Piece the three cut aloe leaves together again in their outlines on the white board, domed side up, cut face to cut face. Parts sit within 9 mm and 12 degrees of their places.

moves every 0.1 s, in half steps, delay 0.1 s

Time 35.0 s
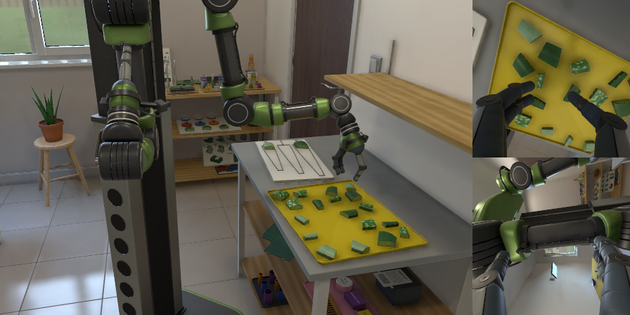C523 R438549481487485598494599514126t500425646i512574647m488574647e433596511 L597649573500600500557500418050t500534645i512467646m488467646e501597591

hold
hold
hold
hold
hold
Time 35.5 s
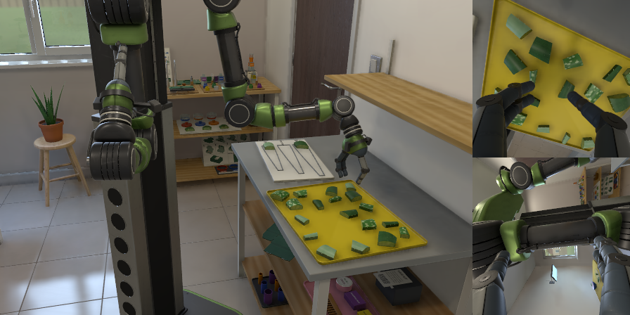C523 R437549481490486598494599514126t500425646i512574647m488574647e432596511 L598649569500600500555500416050t500534645i512467646m488467646e502597590

L492502484500508500500
L483504468500518500500
L472508443500532500500
L462512425500542500500
L455516402500556500500
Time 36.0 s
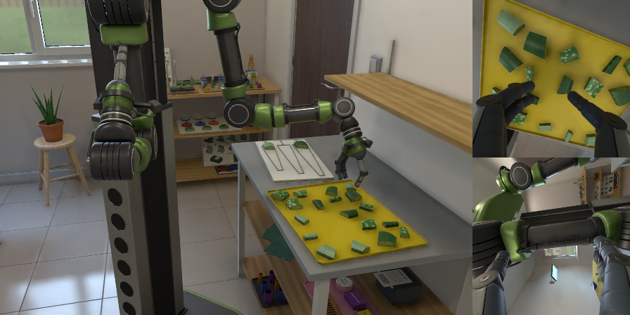C523 R437549481490485598494599514126t500425646i512574647m488574647e432596511 L596650564500600500547500412050t500534645i512467646m488467646e502597589

L446520386500564500500
L442520373497570499500
L440520369498572501500
L439520367498574501500
L440522369498574501500
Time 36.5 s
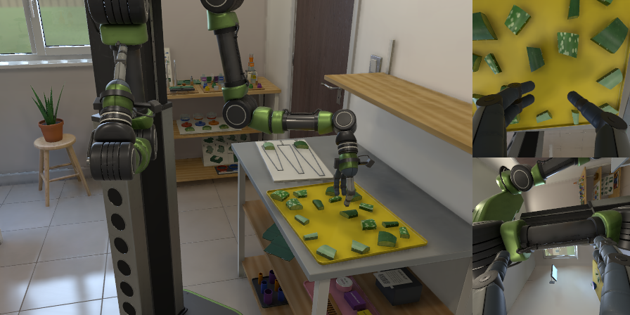C523 R437549480490485598494599514126t500425646i512574647m488574647e432596511 L584655539500600501501501400050t500534645i512467646m488467646e503596585

L440524369498574501500
L440526373498570501500
L446528386498564501500
L452532401498556501500
L462532420498546501500
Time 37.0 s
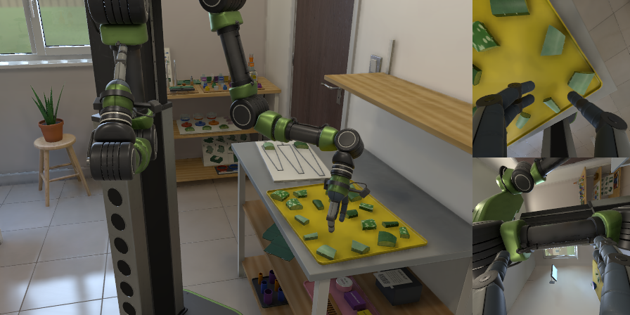C523 R437549480489485598494599514126t500425646i512574647m488574647e432596511 L572660511500600501448501414050t500534645i512467646m488467646e511593575

L469530437498536501500
L479522457498524501500
L486514473498516501500
L493508488
L496502497
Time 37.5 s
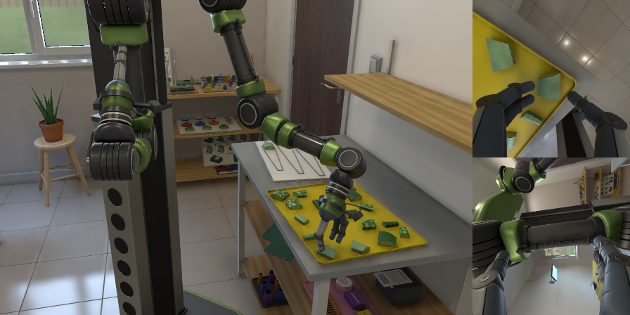C523 R437549480490485598494599514126t500425646i512574647m488574647e432596511 L566667497500600500428500431050t500534645i512467646m488467646e516590565

L498500501
hold
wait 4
L500498504
hold
hold
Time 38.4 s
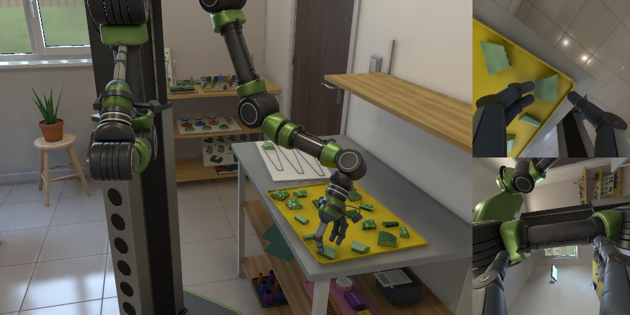C523 R437549480490485598494599514126t500425646i512574647m488574647e432596511 L565667496500600500427500432050t500534645i512467646m488467646e517589565

hold
L502502508
L503504514
L504504516
L503506514
L500514509
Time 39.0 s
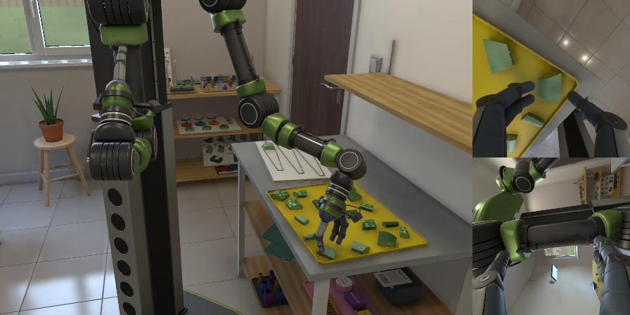C523 R437549480490485598494599514126t500425646i512574647m488574647e432596511 L566668498500600500427500432050t500534645i512467646m488467646e517590566

L498524505t500496500i500504500m500504500
L498528501i500505500m500505500
L498528501t500495500
L498522501t500496500i500505500m500505500
L500514500t500496500i500505500m500505500
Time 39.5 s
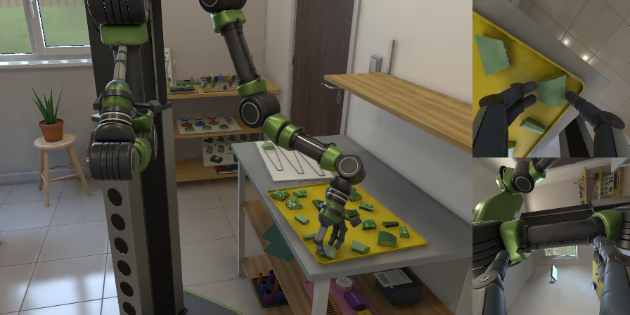C523 R437549480490485598494599514126t500425646i512574647m488574647e432596511 L566673499500600500427500432043t500530645i512470646m488470646e518589565

Lt500501500i500505500m500500501
L498498501t500497500i500501500m500501500
L496484502t500494499i500502499m500503499
L497464506
L495442525500502500500t500494499i500504499m500505499
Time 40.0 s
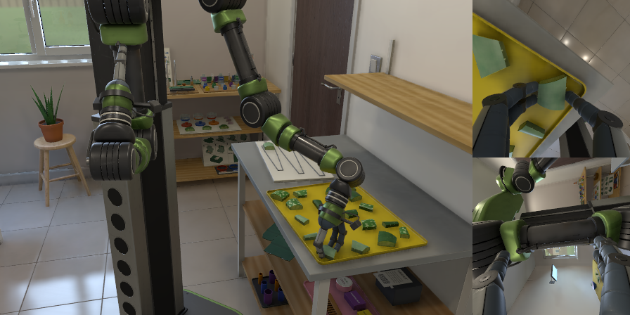C523 R437549480490485598494599514126t500425646i512574647m488574647e432596511 L566674499500600500427500432039t500528645i512473647m488472647e518589565

L493434551499504498500i500505499
L487446591499508498500
L484464624499512498500
L486482645499512498500
L490492652499510494500
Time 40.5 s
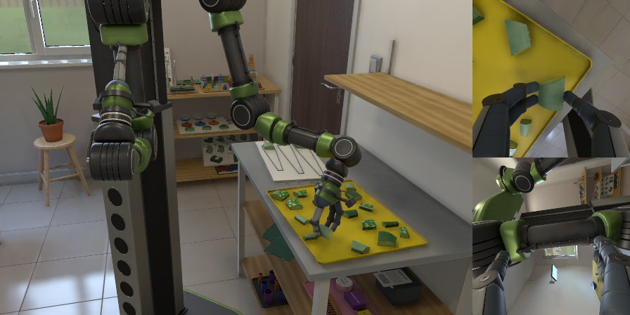C523 R437549480490485598494599514126t500425646i512574647m488574647e432596511 L565662512501600499424500435036t500527645i512474646m488474646e509594575

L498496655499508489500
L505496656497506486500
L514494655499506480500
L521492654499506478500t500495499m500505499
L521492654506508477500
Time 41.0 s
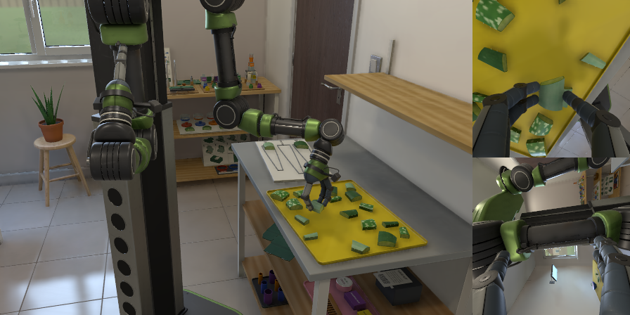C523 R437549481490485598494599514126t500425646i512574647m488574647e432596511 L565661546509600496420505440035t500526645i512475646m488474646e493597589

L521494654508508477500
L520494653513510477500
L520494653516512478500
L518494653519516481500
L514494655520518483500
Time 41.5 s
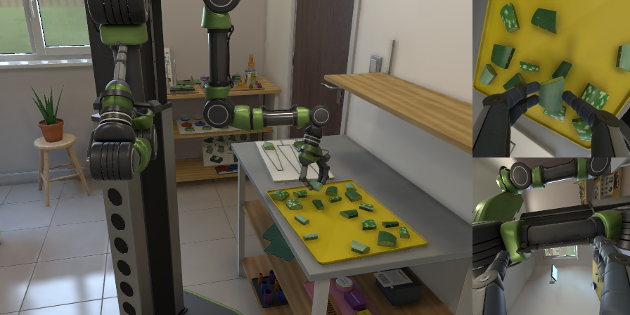C523 R437549481490485598494599514126t500425646i512574647m488574647e432596511 L570659579526597500419522446034t500526645i512475646m488475646e484598591

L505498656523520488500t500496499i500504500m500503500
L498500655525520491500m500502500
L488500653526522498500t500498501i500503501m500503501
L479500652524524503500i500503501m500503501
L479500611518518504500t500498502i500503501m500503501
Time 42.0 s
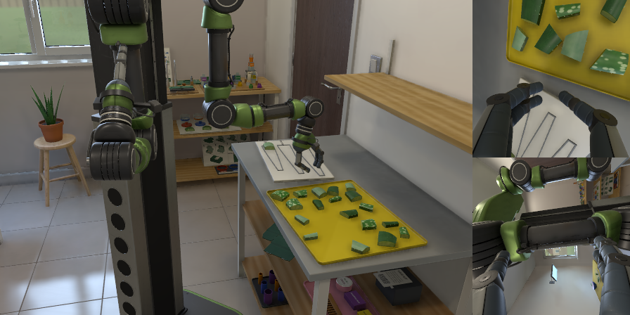C523 R437549481490486598494599514126t500425646i512574647m488574647e432596511 L571658613535593510414536463023t500520644i512479646m488480646e484598590

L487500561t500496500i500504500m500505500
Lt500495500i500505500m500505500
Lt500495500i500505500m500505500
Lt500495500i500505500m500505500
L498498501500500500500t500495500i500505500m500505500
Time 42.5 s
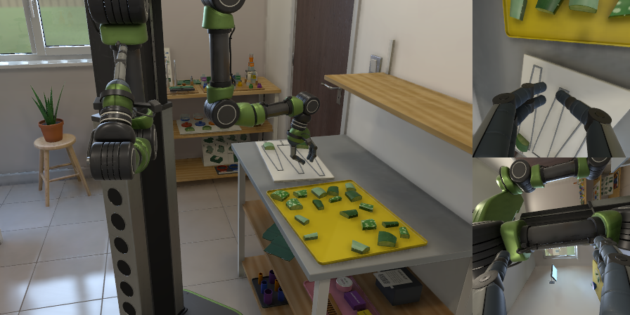C523 R437549481490486598494599514126t500425646i512574647m488574647e432596511 L569658627535593514411537473012t500515645i512485647m488486647e486598590

Lt500495500i500505500m500505500
Lt500495500i500505500m500505500
L499500498500502500500t500505500i500496500m500496500
L500500496503510501500t500515500i500486500m500486500
L500500491508522502500t500523500i500478500m500477500
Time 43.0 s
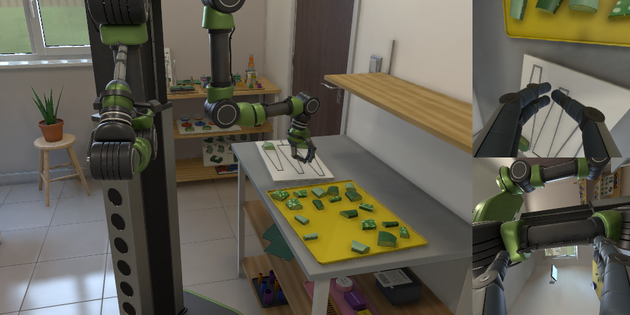C523 R437549481490486598494599514126t500425646i512574647m488574647e432596511 L569658627535593514411537473001t500509646i512491647m488491647e486598590

L501500484514538509500t500518500i500482500
L504502478518554513500t500511500
L506502472521568518500
L506502469520580521500
L507502467520588525500i500499500
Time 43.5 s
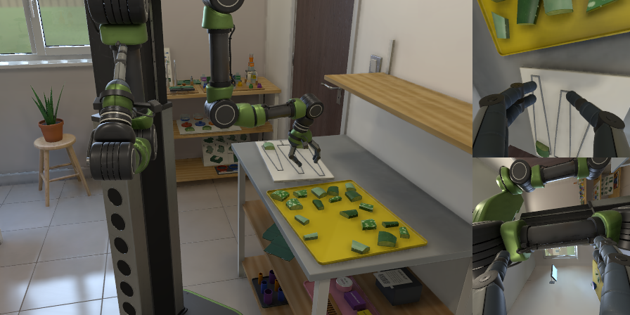C523 R437549481490486598494599514126t500425646i512574647m488574647e432596511 L570659624532594513405532505046t500532646i512469647m488469647e486598590

L509502466519590526500
L509502466515590528500
L509502466511592528500
L507502467508592528500
L506502465505594527500
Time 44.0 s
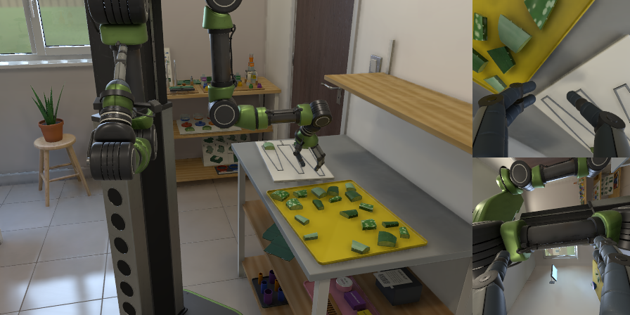C523 R437549481490485598494599514126t500425646i512574647m488574647e432596511 L572660616519598507427509568047t500533646i512468647m488468647e488598591

L506502465503594523500
L506502465501594522500
L506502465500596518500
L506502465499596514500
L506504465499596507500
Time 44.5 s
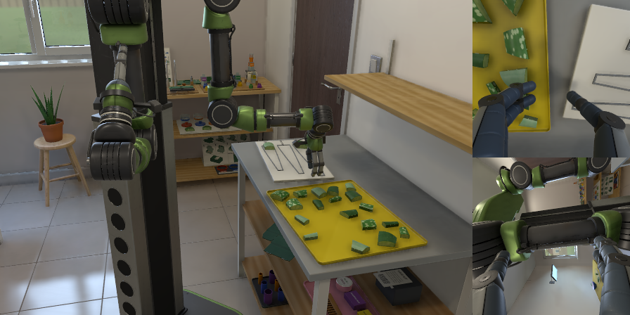C523 R437549481490485598494599514126t500425646i512574647m488574647e432596511 L573660608504600501491499600047t500533646i512468647m488468647e487598591

L505504466498596505500
L505506466498596501500
L505510466500596500500
L506516468499588498500
L505520470499580498500
